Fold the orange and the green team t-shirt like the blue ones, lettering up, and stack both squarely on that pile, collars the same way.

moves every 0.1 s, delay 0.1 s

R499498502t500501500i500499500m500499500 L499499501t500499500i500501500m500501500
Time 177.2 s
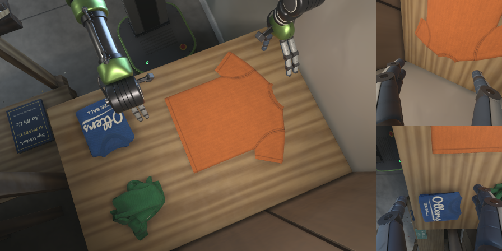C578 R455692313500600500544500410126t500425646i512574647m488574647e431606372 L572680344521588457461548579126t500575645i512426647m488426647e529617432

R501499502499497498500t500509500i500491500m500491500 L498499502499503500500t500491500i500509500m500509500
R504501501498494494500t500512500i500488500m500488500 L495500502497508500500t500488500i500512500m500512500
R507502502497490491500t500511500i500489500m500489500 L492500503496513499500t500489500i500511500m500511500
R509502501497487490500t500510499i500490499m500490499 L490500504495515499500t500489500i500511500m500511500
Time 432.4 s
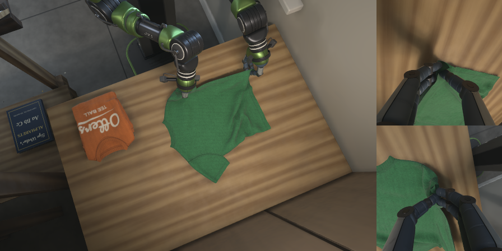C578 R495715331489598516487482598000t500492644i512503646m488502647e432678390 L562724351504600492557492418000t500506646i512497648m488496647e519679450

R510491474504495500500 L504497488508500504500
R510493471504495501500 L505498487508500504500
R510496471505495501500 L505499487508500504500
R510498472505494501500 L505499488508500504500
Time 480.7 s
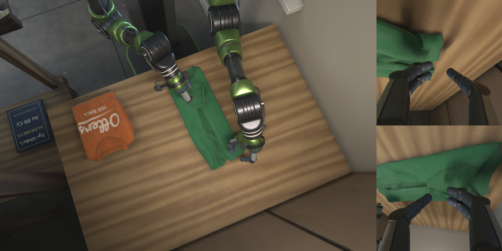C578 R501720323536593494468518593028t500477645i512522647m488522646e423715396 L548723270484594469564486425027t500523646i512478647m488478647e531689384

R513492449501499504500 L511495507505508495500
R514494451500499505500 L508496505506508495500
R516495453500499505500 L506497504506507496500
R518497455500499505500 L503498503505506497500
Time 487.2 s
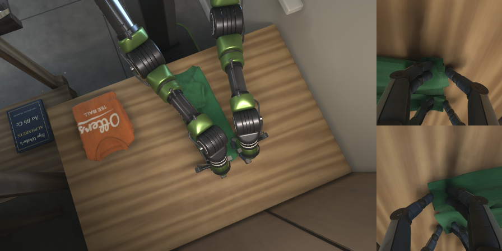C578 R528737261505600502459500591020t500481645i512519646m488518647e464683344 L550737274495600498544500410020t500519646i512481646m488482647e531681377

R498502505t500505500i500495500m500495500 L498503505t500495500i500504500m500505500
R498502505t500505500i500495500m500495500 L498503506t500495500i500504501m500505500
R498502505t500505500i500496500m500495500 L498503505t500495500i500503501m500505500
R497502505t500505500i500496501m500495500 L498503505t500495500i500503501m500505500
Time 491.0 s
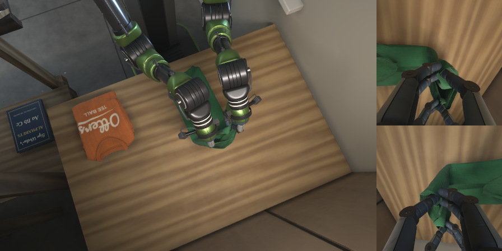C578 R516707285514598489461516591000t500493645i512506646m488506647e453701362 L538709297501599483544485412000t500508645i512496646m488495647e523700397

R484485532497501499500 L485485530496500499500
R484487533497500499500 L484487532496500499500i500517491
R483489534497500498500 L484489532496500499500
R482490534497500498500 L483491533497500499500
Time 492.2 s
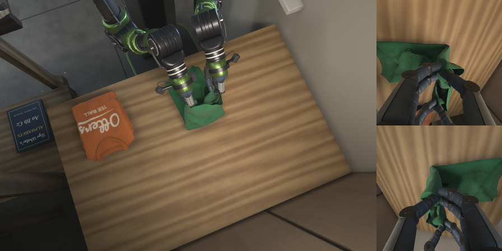C578 R500702317520595478463528589000t500493645i512506646m488506647e435713386 L523704327506595471544471415000t500508645i512496646m488495647e517712424

R484511531497500498500 L485511530497500499500
R485513530497500498500 L486513529496500499500
R486515529497501498500 L486514527496500499500
R487517527497501498500 L487516526496499499500
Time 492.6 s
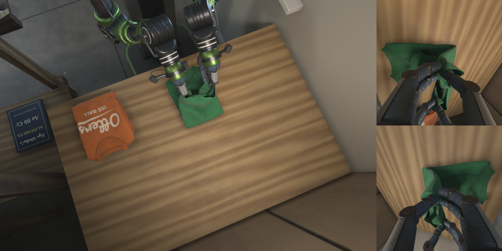C578 R495706326522594474464532588000t500493645i512506646m488506647e424715396 L518708336507594467544467416000t500507645i512496646m488495647e517714437

R487518525497501498500 L488517524497500499500
R488519523497500498500 L489518523497500499500
R489519522497500498500 L490519521497500499500
R490520520497500498500 L490520519497500499500
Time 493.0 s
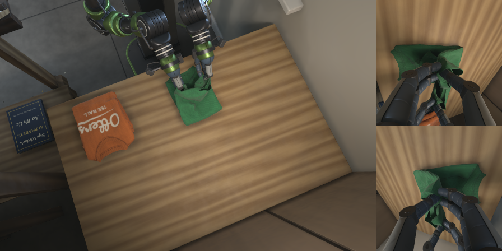C578 R491712334524593471466536587000t500493645i512506646m488506647e411714405 L514713343508593464544464418000t500507645i512496646m488495647e519715449

R491521519497500498500 L491520518497499499500
R491521517497500499500 L491520516497500499500
R492522516497500499500 L493520515497500499500
R493521514497500498500 L494521513497500499500
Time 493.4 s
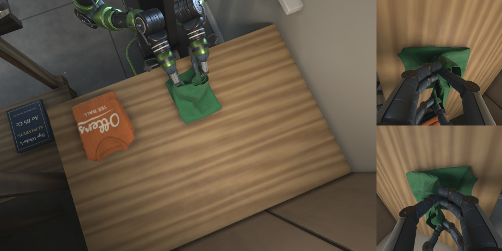C578 R488719339526591468466539586000t500493645i512506646m488506647e400712411 L511720349509591461544461419000t500507645i512496646m488495647e522715458

R494522512497500498500 L494521512497499499500
R495521511 L495520511497499499500
R495520509498500499500 L495520510497500499500
R496520508498500498500 L496519508497500499500
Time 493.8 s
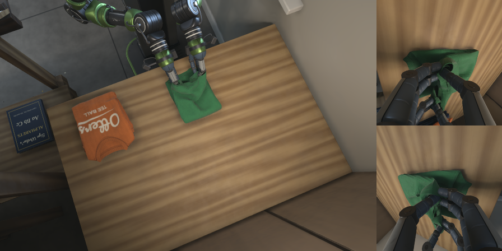C578 R486726342527590466467542584000t500493645i512506646m488506647e392710413 L510727352511590458544457421000t500507645i512496646m488495647e525713465

R496519507498501498500 L497518507
R498513505 L498513504498500499500
hold
R500502501499500500500
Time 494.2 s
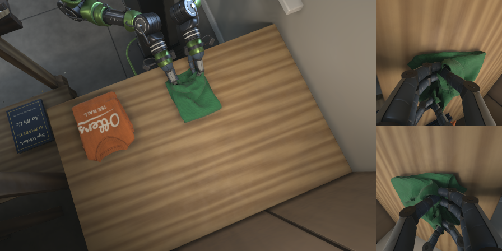C578 R485731344528589464469544584000t500493645i512506646m488506647e388708414 L509731353512589456543455422000t500507645i512496646m488495647e527713469

hold
hold
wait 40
R499500501 L499499502
R499500502 L498499504
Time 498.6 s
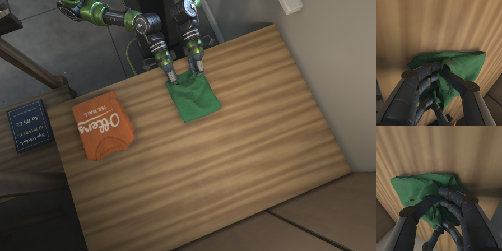C578 R485731344528589463468545584000t500493645i512506646m488506647e387708414 L509732353512589455543455422000t500507645i512496646m488495647e527713469

R498500503 L497499506
R498499503 L497499507
R498499504 L496499507
R498499504 L496499508
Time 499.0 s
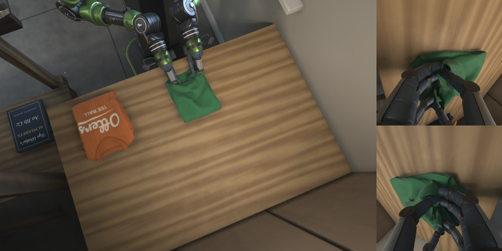C578 R485731345528589463468545584000t500493645i512506646m488506647e386707414 L508731355512589455543455422000t500507645i512496646m488495647e528712470

R498500504 L496499508
R498500504 L496499508
R498500504 L496499507
R498500504 L496499507
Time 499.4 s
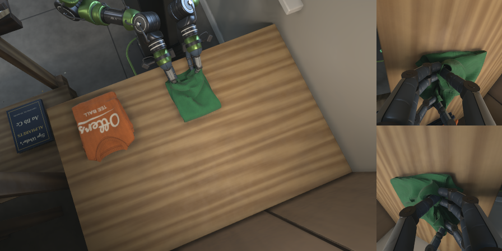C578 R484731346528589463468545584000t500493645i512506646m488506647e385707414 L507731357512589455543455422000t500507645i512496646m488495647e530712471

R498500503 L496500507
R498500503 L497500506
hold
hold
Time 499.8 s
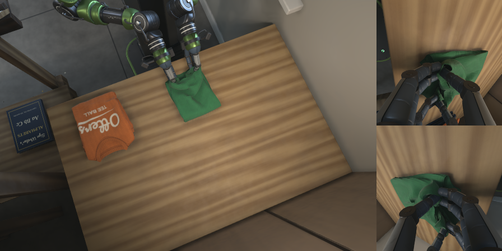C578 R484731347528589463468545584000t500493645i512506646m488506647e384707414 L506731359512589455543455422000t500507645i512496646m488495647e531712471

hold
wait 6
R500500501501500501500t500521488i500486493m500484491 L500501501501500501500t500479489i500514493m500517491
R499501502502500501500t500506495i500498497m500497496 L500502502502500501500t500494495i500501497m500503496
R499501503504500502500t500489499i500512500m500511499 L499502503503500502500t500510499i500487500m500488499
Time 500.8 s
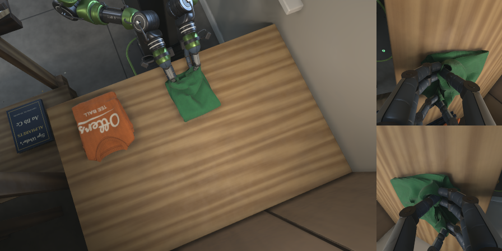C578 R483731347528589464468544584000t500494645i512507646m488507647e384707414 L506732360511589456543456421000t500507645i512495646m488494647e531712471

R499502503504499502500t500482500i500516501m500516500 L499502504504500502500t500517501i500482501m500483500
R499501503504499502500t500480502i500517502m500518501 L499502504504500502500t500519502i500481502m500482501
R498502504504499502500t500489501i500509501m500510501 L499502504504500502500t500510501i500490501m500489500
R498501504504500502500t500497500 L498501504504500502500t500503500m500496500
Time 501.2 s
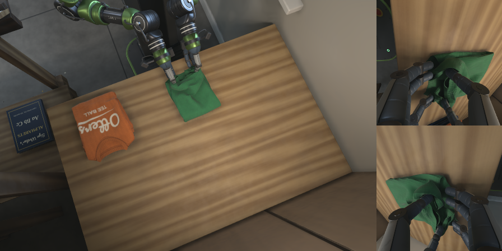C578 R483732348526591468466539586031t500475645i512523647m488523647e385707414 L505732361509591460544460420030t500525646i512477647m488477647e530712471

R497501505504500502500 L498501505504500502500
R498500505504499502500t500501500 L498500505504501502500
R497500505504499502500 L498500505504501502500
R497500505504499501500 L498499506503501502500
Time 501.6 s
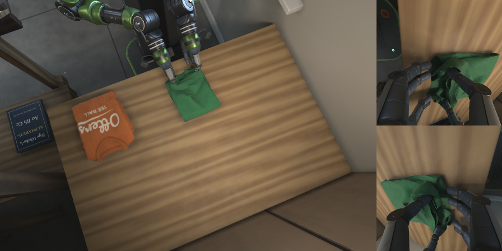C578 R482732349524593473465535587031t500476645i512523647m488523647e386707414 L505733362507593464545465418031t500525646i512477647m488476647e530712471

R497500506503500501500m500499500 L497500507503500502500
R496500508503500502500 L497500508503500502500
R495500509503500502500 L496500509504500502500
R495500510504499502500 L496500509
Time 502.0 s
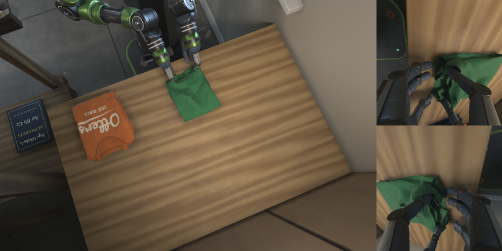C578 R481733352523594476464531588030t500476645i512523647m488523647e386707414 L504733365505594467545469416031t500525646i512477647m488476647e530712471

R495500510 L496499510504501501500
R496499509503500502500 L496499509503501501500
R496499508503500502500 L497499508504500502500
R497499506504500502500 L498500507504500502500
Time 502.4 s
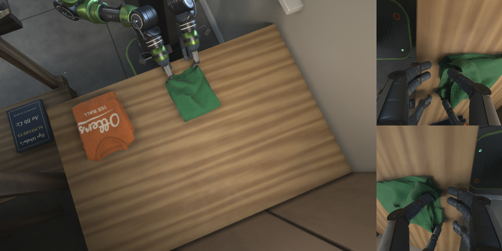C578 R479733355521596480463527589030t500476645i512523647m488523647e385707414 L502733368503596471545473415031t500525646i512477647m488476647e531712471

R497500505 L498500505
R498500503503500501500 L499500503502500501500
hold
hold
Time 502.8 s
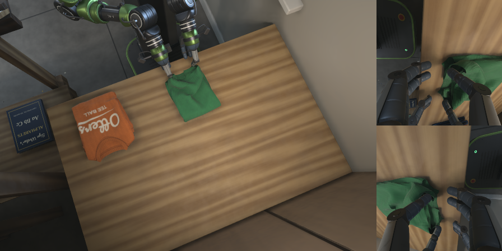C578 R479733356520597483463523590030t500476645i512523647m488523647e385707414 L502733369502596474545476414031t500525646i512477647m488476647e530712471

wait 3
R500499500 L500499500
R500495500e499494500 L500495500e500495500
R500487500e499486500 L500487500e500487500
R500477501e499478500 L500477501e500478500
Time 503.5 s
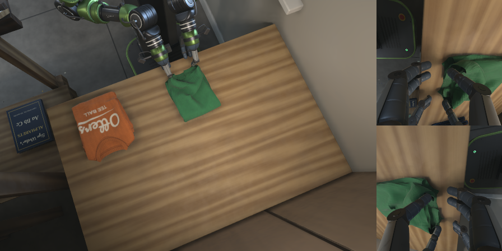C578 R479732356519597483463523590030t500476645i512523647m488523647e386706414 L502732369501597474545476414031t500525646i512477647m488476647e530711471

R500469501e501474499 L500469501e499474499
R500466501e501473499 L500466501e499473498
R500467500e501473500 L500467500e499473498
R500471500e500472500 L500471500e499472499
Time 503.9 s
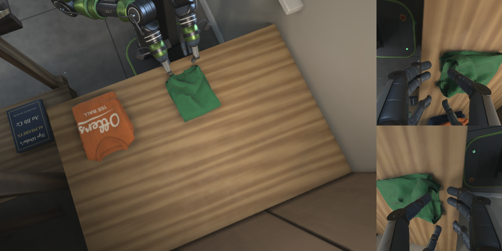C578 R479722356520597483463523590030t500476645i512523647m488523647e386698414 L502723369501596474545476414031t500525646i512477647m488476647e530702470

R500474500e499471501 L500474500e500471501
R500480501e497472501 L500480501e501472503
hold
hold
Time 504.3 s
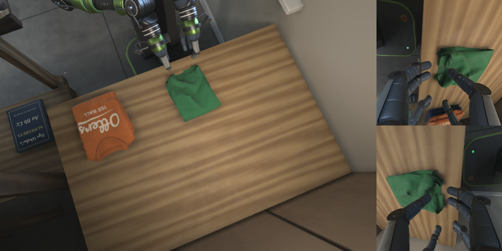C578 R479714356519597483463523590030t500476645i512523647m488523647e386689414 L502715369501597474546476414031t500525646i512477647m488476647e530693471

hold
hold
R505499490501499500500 L505499490501501500500
R510499480502499501500 L510499480503501501500
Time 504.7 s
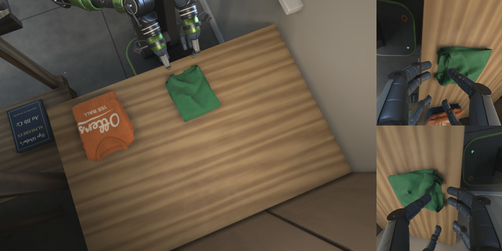C578 R479714356519597483463523590030t500476645i512523647m488523647e386688414 L502714368501597474545476414031t500525646i512477647m488476647e530693471

R514499471502499502500 L515499471504501501500
R515499468503500503500 L517499468504500501500
R514499468503500503500 L517499468504500500500
R513499469503500503500 L516499469504500500500
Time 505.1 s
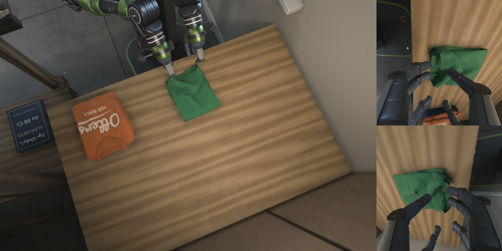C578 R483714346517598487462519590030t500476645i512523647m488523647e399693413 L507714359500598479545481413031t500525646i512477647m488476647e523695462

R513499471503499502500 L515499471504501501500
R512499472503499502500 L515498472504501501500
R512499472503499502500 L515499473504501501500
R512499473502500503500 L515499473
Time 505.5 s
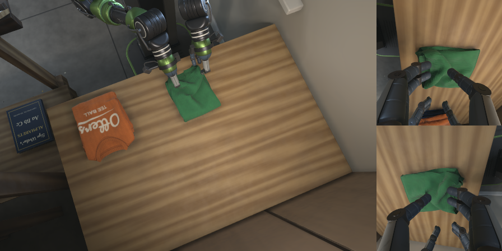C578 R487714337515598490460515591030t500476645i512523647m488523647e410695407 L512714350499599483544486412031t500525646i512477647m488476647e520696452

R512499474502500503500 L514499474503500500500
R512499475503500503500 L513499475504500500500
R511500476 L512500476504500500500
R511500477502500502500 L512501476504500501500
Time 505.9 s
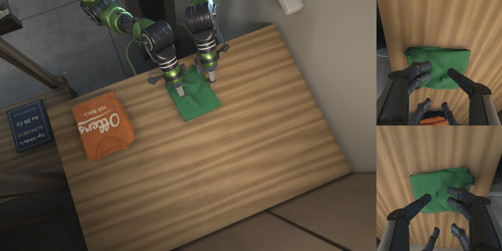C578 R492714328511599494460510591030t500476645i512523647m488523647e419696400 L516714341498599488544490411031t500525646i512477647m488476647e518696442

R510503478502500502500 L512503477503500501500
R510504478502500502500 L512504478503500501500
R510507478502500502500 L511507479503500500500
R510509478502500502500 L511509479
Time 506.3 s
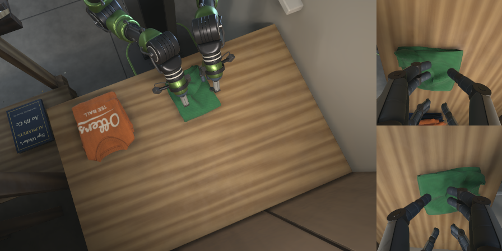C578 R495715321509600496460507591030t500476645i512523647m488523647e426696394 L520716334497600492544494411031t500525646i512477647m488476647e518695433

R510511480502500502500 L511511479503501500500
R509512480502500502500 L511512480
R509513481502500503500 L510513481503500500500
R508514482502499503500 L510514481503500500500
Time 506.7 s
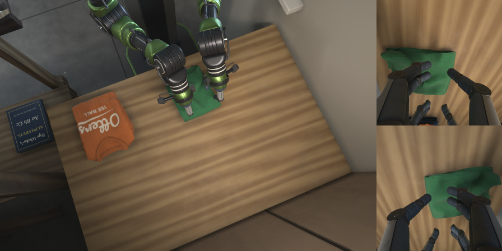C578 R498719314506600499459504591030t500476645i512523647m488523647e431695388 L524720327497600495544497410031t500525646i512477647m488476647e519694427

R508515482502499502500 L509515482503500500500
R508515484502500502500 L509515483503500501500
R506511488 L506511489
hold
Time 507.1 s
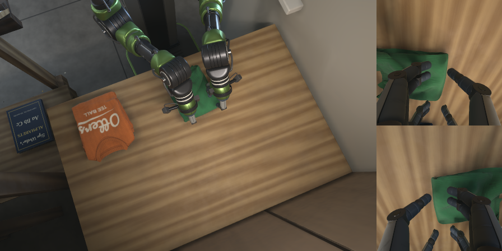C578 R501724308504600501459500591030t500476645i512523647m488523647e435694384 L527724321497600499544500410031t500525646i512477647m488476647e519692421

R500501499500500500500
hold
hold
hold
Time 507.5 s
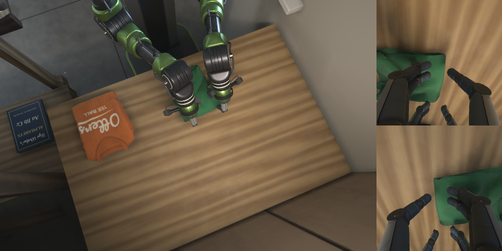C578 R501725308504600501459500591030t500476645i512523647m488523647e435694384 L527725321496600499544500410031t500525646i512477647m488476647e520692421

R500503501501500500500 L500502500
R500506502501500501500 L500506500501500500500
R500509502502500501500 L499509500502500501500
R500511502502500502500 L499511501503500501500
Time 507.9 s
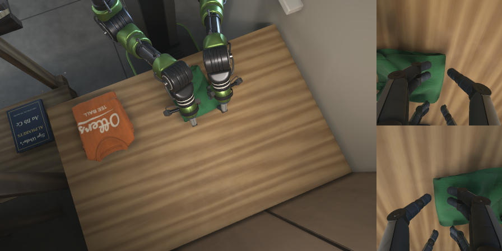C578 R501726308503600503459499591030t500476645i512523647m488523647e435694384 L527727321496600500544501410031t500525646i512477647m488476647e520692420

R500512502503500501500 L499512501503500501500
R500513502503500502500 L500513501503500501500
R500513502503500501500 L500512500503500501500
R500513502503500502500 L500512500503500501500
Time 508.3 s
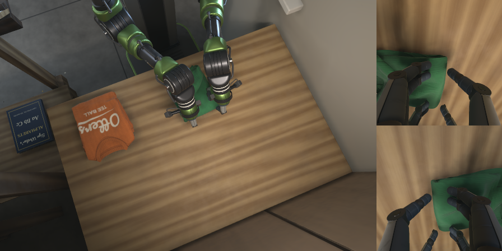C578 R501731309501600506459495591030t500476645i512523647m488523647e435694383 L527731321495600503544505410031t500525646i512477647m488476647e520692419

R499512501503500501500 L500511500502500501500
R499510501502500501500 L500510501502500501500
R499507501502500501500 L500507501
R500503501
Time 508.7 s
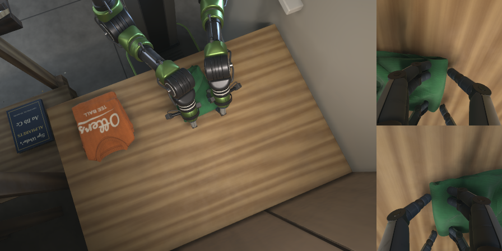C578 R501734309500600509459492591030t500476645i512523647m488523647e436693382 L527734321494600506544508410031t500525646i512477647m488476647e520691418

hold
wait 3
R500500501 L499500501
R500501501 L499501501
R500502501 L499503501
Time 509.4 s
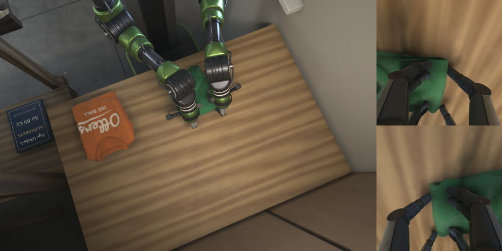C578 R501735309499600510459491591030t500476645i512523647m488523647e436693382 L527735321494600506544508410031t500525646i512477647m488476647e520691418

R499502501 L500503501
Ri500499500 L500504501
R499501501 L500504501
R500501501m500501500 L499504501
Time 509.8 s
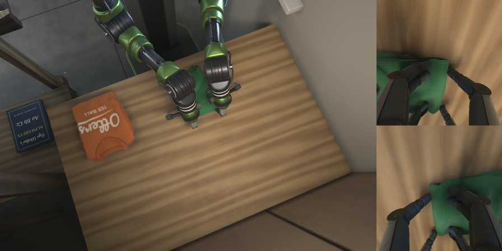C578 R501735309499600510459491591030t500476645i512523647m488523647e436693382 L527736321494600506544508410031t500525646i512477647m488477647e520691419

R500502501 Li500501500m500501500
hold
R500501501 L500502502
R500501501
